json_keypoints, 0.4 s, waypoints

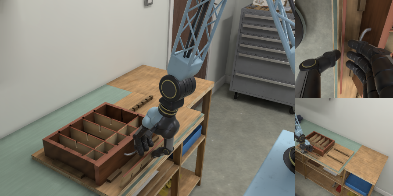R 541 28 73, 31 2 -95, 95 5 31, 13, tips 0 -20 176, 30 17 178, 0 17 178, -30 17 178. Base. Camera 60 725 700, 52 -73 -45, -81 -59 1
{"arm": {"points": [503.4, 26.1, 186.6, 525.0, 27.3, 67.4, 556.3, 28.9, 77.7], "thumb": [0.0, -19.6, 175.8], "index": [30.3, 16.9, 178.0], "middle": [0.0, 16.8, 178.4], "ring": [-30.3, 16.6, 178.0]}, "base": [0.0, 0.0, 0.000]}

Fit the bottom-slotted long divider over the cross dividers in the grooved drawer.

{"arm": {"points": [503.6, 25.9, 186.8, 530.6, 27.4, 69.3, 551.1, 28.4, 76.1], "thumb": [0.0, -14.6, 175.8], "index": [30.3, 11.9, 178.0], "middle": [0.0, 9.7, 178.4], "ring": [-30.3, 11.6, 178.0]}}
